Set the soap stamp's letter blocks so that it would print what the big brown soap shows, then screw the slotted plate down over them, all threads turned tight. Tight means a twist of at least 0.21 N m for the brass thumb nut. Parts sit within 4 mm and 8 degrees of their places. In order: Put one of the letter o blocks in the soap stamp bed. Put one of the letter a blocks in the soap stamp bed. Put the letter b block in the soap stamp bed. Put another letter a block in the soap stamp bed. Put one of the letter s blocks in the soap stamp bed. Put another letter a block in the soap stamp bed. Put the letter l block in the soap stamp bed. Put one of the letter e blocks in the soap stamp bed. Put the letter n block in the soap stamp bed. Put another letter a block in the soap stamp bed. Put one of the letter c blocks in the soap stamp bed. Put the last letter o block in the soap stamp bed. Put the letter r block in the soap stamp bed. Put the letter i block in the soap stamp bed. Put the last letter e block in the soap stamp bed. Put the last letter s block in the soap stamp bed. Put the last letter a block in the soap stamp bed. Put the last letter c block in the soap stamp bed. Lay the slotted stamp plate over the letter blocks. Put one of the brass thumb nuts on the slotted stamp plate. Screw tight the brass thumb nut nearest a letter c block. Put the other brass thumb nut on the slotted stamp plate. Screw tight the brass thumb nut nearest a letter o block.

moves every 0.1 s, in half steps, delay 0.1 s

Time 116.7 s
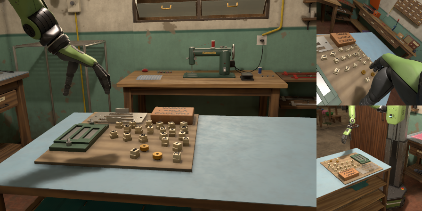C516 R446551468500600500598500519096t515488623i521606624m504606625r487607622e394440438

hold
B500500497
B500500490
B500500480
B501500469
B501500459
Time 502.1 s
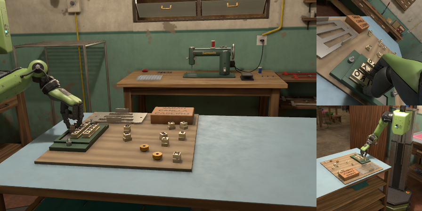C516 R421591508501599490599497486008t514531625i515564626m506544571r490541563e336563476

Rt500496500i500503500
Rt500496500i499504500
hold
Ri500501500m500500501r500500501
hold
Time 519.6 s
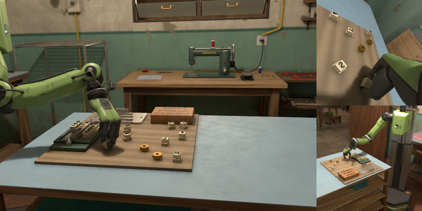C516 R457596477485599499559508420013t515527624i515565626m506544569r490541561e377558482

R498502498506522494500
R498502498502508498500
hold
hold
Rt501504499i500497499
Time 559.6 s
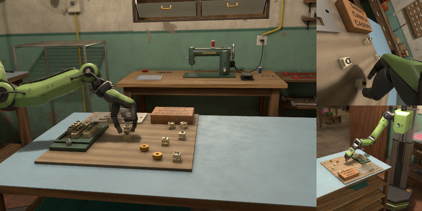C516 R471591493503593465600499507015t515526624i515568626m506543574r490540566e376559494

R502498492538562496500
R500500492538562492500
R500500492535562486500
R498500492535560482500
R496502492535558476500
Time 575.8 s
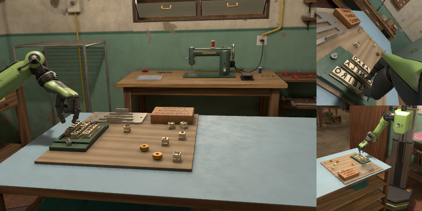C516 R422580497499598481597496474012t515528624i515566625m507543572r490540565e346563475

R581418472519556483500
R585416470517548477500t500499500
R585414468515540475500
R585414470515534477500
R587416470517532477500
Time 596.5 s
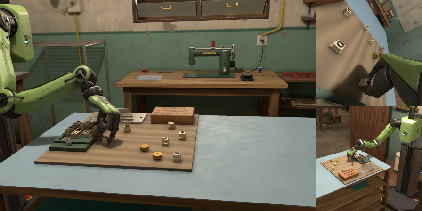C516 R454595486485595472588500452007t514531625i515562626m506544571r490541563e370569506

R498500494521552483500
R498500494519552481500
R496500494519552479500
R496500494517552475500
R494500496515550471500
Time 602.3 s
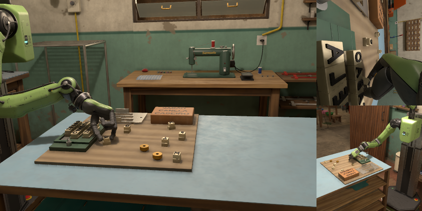C516 R455595486519570431596500527009t515529624i515562626m506544574r490540566e351571501

Rt501502500i501497499
Rm500500498r500500498
Ri500498499m500500497
Rr500500498
Rr500500498
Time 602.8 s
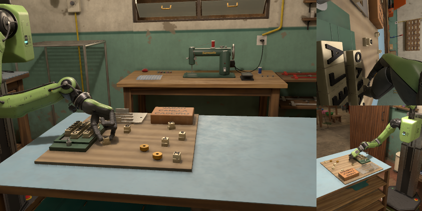C516 R455595486519570431596500527009t515529624i516561625m506544572r490540564e351571501

hold
hold
R504500498514522503500
R506498498530544505500
R508498498536554504500
R508498496536556500500
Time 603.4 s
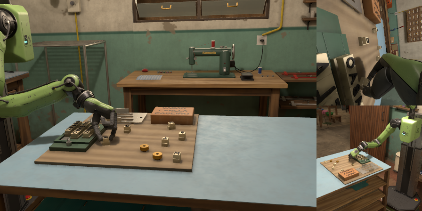C516 R455595486505579439600500507009t515529624i516561625m506544571r490540562e360572504

R506496492534556496500
R504498492530554495500
R502498496518534495500
R500500498506512498500
R498500498500502500500
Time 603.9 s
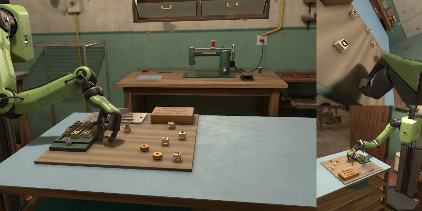C516 R455595486487592463594500466009t515529624i516561625m506544571r490540562e368570506

hold
R500496500
R500476500500504500500
R496454502500506500500
R481438513498504498500
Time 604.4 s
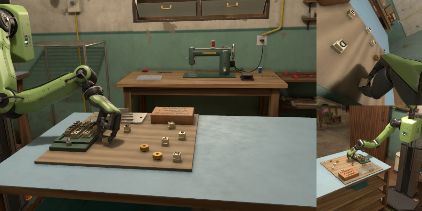C516 R455592486486592463593500464009t515528625i516561625m506544571r490540562e370569505

R461440526494500496500
R432462541490488492500
R410486552488478491500
R408500554490474490500
R420502548492472492500
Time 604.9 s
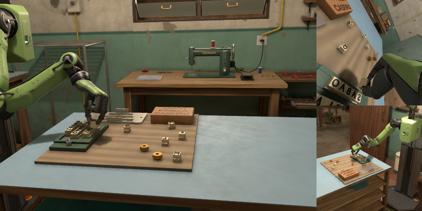C516 R440582495496589456596492474009t515528625i516561625m506544571r490540562e352569498

R438504539494474494500
R453504530496478494500
R475502519
R490502508500496500500
hold
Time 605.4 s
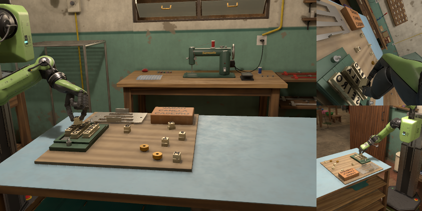C516 R427582502509587452599486492009t515528625i516561625m506544571r490540562e338564491

R502502502
B500500498
B500500489
B500500473
R498500498 B500500461
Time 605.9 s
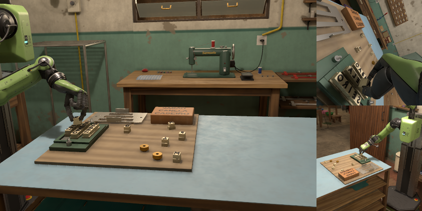C516 R426582501507587452599486490009t515528625i516561625m506544571r490540562e335565491

B500500463
B500500478
hold
R504500504
hold
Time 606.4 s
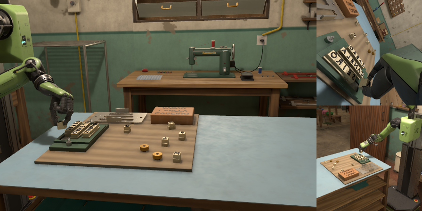C516 R417582492503587451597486481009t515528625i516561625m506544571r490540562e328565491

hold
hold
R506506500502502500500
R512512501504502498500
R510518502506502498500
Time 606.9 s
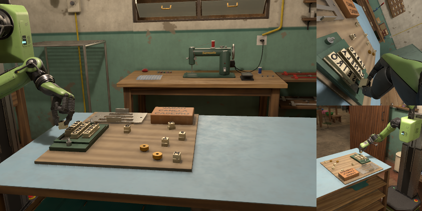C516 R419583492503588452597486481009t515528625i516561625m506544571r490540562e329566492

R504520500
R498522498504500500500
R498522500504500498500
R500520500504500498500
R500514502
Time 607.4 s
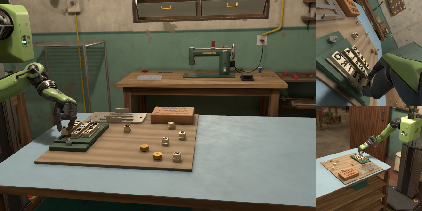C516 R419589492504590456597486480009t515528625i516561625m506544571r490540562e326566493

R496508504502500500500
R494504504
R498504504498500506500
R504506504497500512500
R508506504497500516500i500498499m500500499
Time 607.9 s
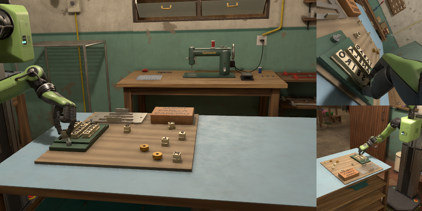C516 R419591493501590457597489480009t516529624i515562626m506544571r490540562e328569496

R508506504497498516500t499502499
R506502502498498510500
R502500500t500503499i500497500
R500500500500500502500i500498500
hold
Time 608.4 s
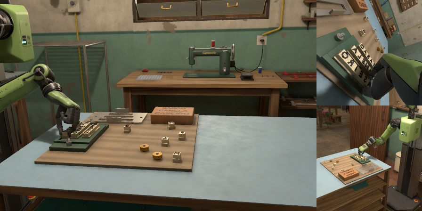C516 R420592493494589455598497480009t515529624i515561626m506544570r490540562e332572500

hold
hold
Rt500501500i500499500
Rt500499500i500501500
Rt500498500i500502500
R500494500t500497500i500503500
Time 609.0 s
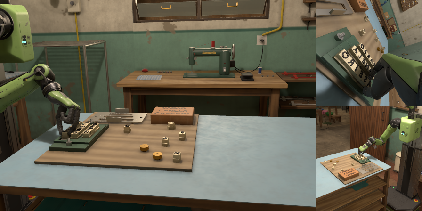C516 R420592493493589455598498480010t515528624i515561626m506544570r490540562e332572500

R500488500498500500500
R500478500t500499500i499503500
R504472502496500498500t500502500i499503500m500500502r500500502
R520472505498496498500r500500503
R539480512498492500500t500501500m500500502
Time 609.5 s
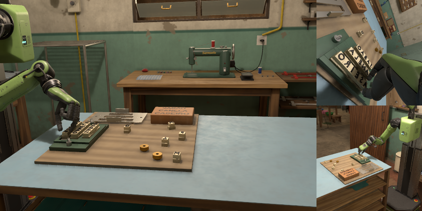C516 R420587493494588453598496481013t515527624i515566626m506544571r490540563e336572500

R567488521500484502500m500500502r500500502
R591496528500476502500
R608498531498472502500
R614500533498470500500
R616500535498472500500
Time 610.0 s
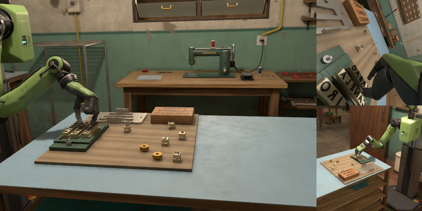C516 R442585499501588452600498499013t515527624i515567626m507544574r490540566e358578515

R616500535498474500500
R618500534500476500500
R618500534500478500500
R618500534498478500500
R618500534498480498500
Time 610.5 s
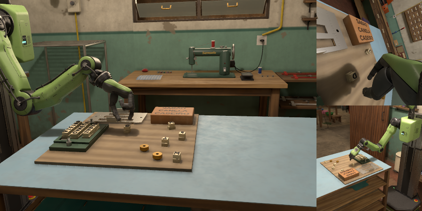C516 R474585508511587453598500522013t515527624i515567626m507544574r490540566e383571529

R616500535498482498500
R614502533498482500500
R602504531498486500500
R587506528500488498500
R557520517500492498500
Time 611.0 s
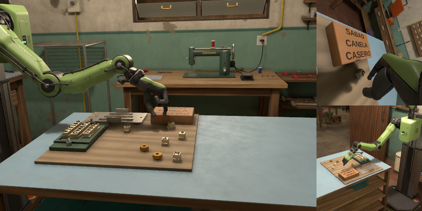C516 R503585516518587454593501537013t515527624i515567626m507544574r490540566e404553536

R531530511
R510526504
hold
hold
hold
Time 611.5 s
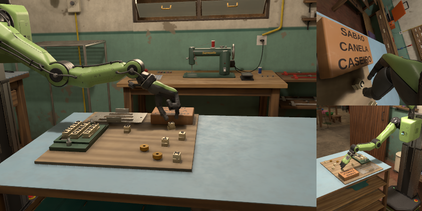C516 R510589518520587454592500540013t515527624i515567626m507544574r490540566e407550537

R500512500496496498500t500498500i500501499
R500524500494494498500
R498530502496494498500i500501500
R500524502
hold
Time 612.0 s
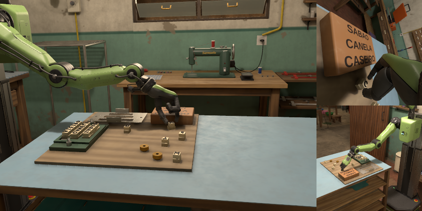C516 R510594518523585452590500543015t514526624i515568625m507544574r490540566e406551537

R500502500500500500500
hold
hold
Rt500504500i500495500
Rt501505500
Ri501494500
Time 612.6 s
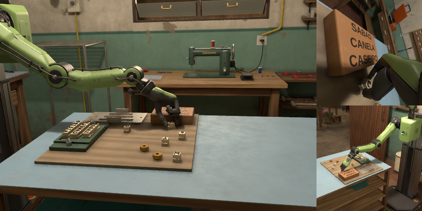C516 R510595518523585452590500543013t515527624i515566626m507544574r490540566e406551537

Rt500504500i501494500
Rt500499500i500496500
Rt500502500i500497499m500500499r500500499
Rm500500498r500500498
Rt501506499i501496499r500500497
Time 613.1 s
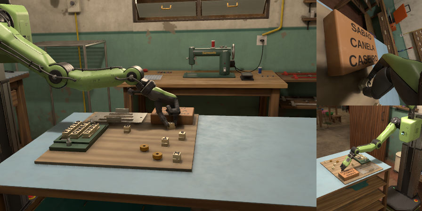C516 R510595518523585452590500543009t515529625i515561626m507544573r490540565e406551537

Rm500500498
Rt501504499
hold
R500496500
R500476500
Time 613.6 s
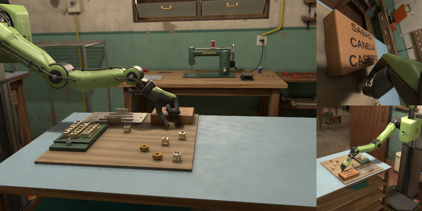C516 R510595518523585452590500543008t515529625i516561626m507544571r490540563e406551537

R498456498
R485444483500504500500
R466448466500510500500
R445466441500516500500
R430488423500522500500
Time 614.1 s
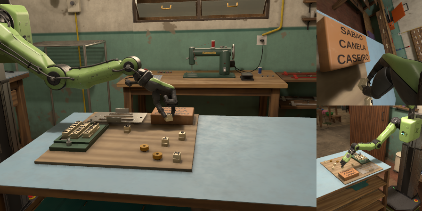C516 R505583514520585451592500538008t515529625i516561626m507544571r490540563e402556533

R422500416500526500500
R422502416500526500500
R422500414500528502500
R422498414500530502500
R422500414500530500500
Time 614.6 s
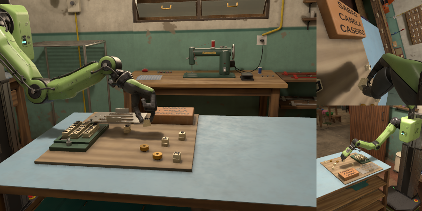C516 R484583492508585448599500515008t515529625i516561626m507544571r490540563e387564519

R422502416500532500500
R424502418500532500500
R432508425500528500500
R456530450498516502500
R479552475
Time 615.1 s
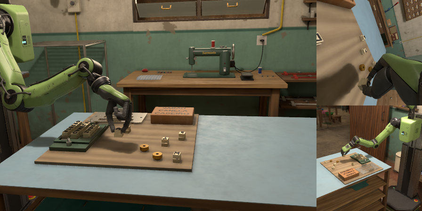C516 R464585471494585447599499488008t515529625i516561626m507544571r490540563e374566506

R492554492500498500500
R498540498500498500500
R500522500500498500500
hold
hold
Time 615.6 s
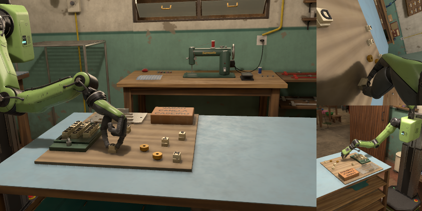C516 R463595469494585447599500489008t515529625i516561626m507544571r490540563e371568506

R500500502
R500500500502504500500
R502500498514520497500
R502500496526536495500
R502498494532546492500
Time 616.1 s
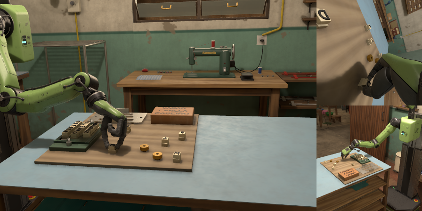C516 R463595469491588454598499480008t515529624i516561626m507544571r490540563e374567506

R502500494532550490500
R500500492527550487500
R498498494525550485500
R498498494523550483500
R498500494523550479500
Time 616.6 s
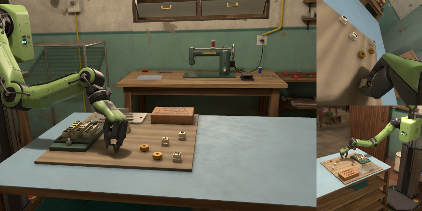C516 R463595469488598485579500439008t515529624i516561626m507544571r490540563e379563506

R496500494521550477500
R494500494519550475500
R494500496517548473500
R494502498517546469500
R494502498514544465500
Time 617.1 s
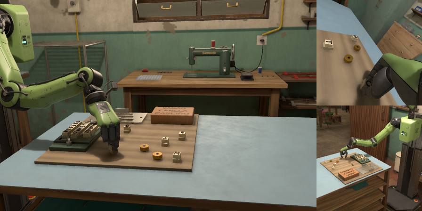C516 R463595468509600504544500410008t515529624i516561626m507544571r490540563e375564504

R492502498512540463500
R494502500509524476500
hold
hold
R502500500500500500500
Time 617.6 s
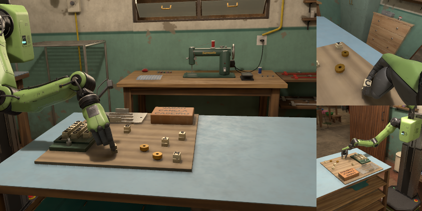C516 R462595468530595507523500403008t515529624i516561626m507544571r490540563e370566503

R500500500
Rt501502500i500498500
Rt499500500i500501500
Rt500498500i500501500
Rt500497500i500503500
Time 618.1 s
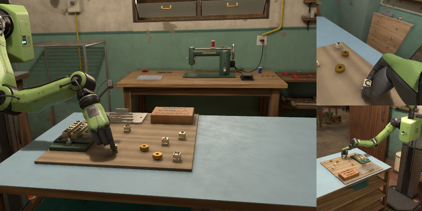C516 R462595468530595507523500403010t515528625i516562626m507544571r490540563e370566503

Rt500496500i499504500
Ri499506500m500500501r500500501
Rt500499500m500500502r500500502
hold
Rt500501500m500500502r500500502
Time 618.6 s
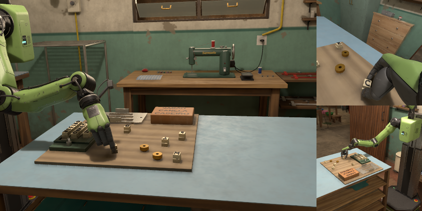C516 R462595468530595507523500403016t515525625i515568626m507544574r490540565e370566503

hold
Ri500500499
hold
R500496500
R500490500
R502482500496492508500
R504478502491478522500
R508480502486462535500
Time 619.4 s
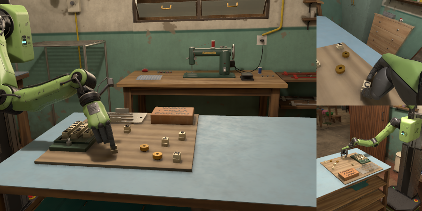C516 R462592468523597506529499404016t515526625i515568625m507544574r490540566e373565503

R510488504482446543500
R508496504476436543500
R504498506472430537500
R502500508467428532500
R502500510465426528500
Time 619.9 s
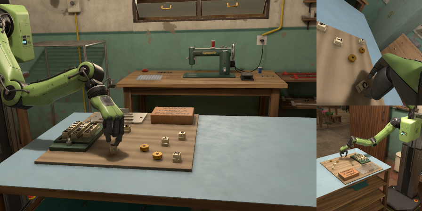C516 R463591469489598485577499437016t515526625i515568625m507544574r490540566e379562505

R500502510461428524500
R498502510457430520500
R498502508465446512500
R500502504482472505500
hold
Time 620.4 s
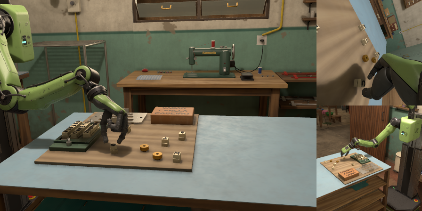C516 R463591469492587451599500483016t515526625i515568625m507544574r490540566e373567506

hold
hold
R498502504486482501500
R496506506472464503500
R494510506466458502500
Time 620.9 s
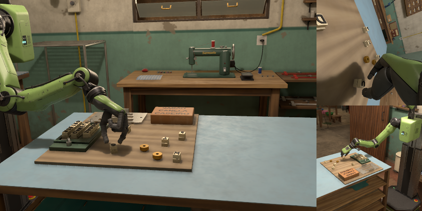C516 R463591469498581442600500496016t515526625i515568625m507544574r490540566e370569506

R496510506468460498500
R498520506476470497500
R498526502488484499500
R500518502
hold
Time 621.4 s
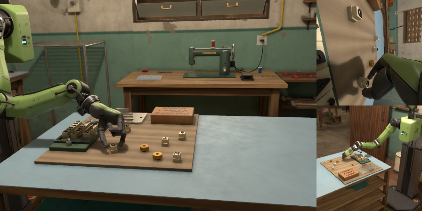C516 R463595470513570429598500519016t515526625i515568625m507544574r490540566e362572506

R500500502500500500500
hold
Rt500505500i500497500
Rt500506500i500496500
Rt500506500i500496500
R500500500t500505500i500496500
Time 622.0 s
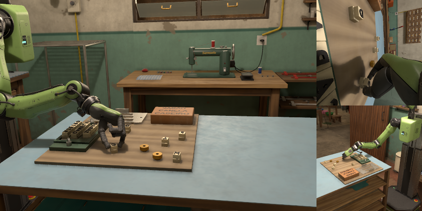C516 R463595470513570429598500519009t515531625i515565625m507544574r490540566e362572506

Rt500505499i500496500
Rt500503499i500497499
Rm500499498r500500498
Rm500500497
Rr500501498
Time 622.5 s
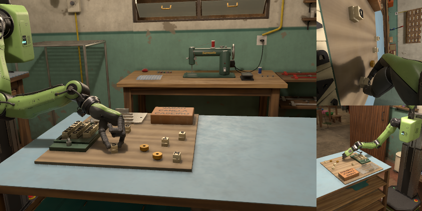C516 R463595470513570429598500519008t515532625i515564625m507544571r490541563e362572506

R500500500
hold
R500500500502502500500
R502498498518520501500
R506498496532538502500
R508496494540548502500
R506496494540550500500
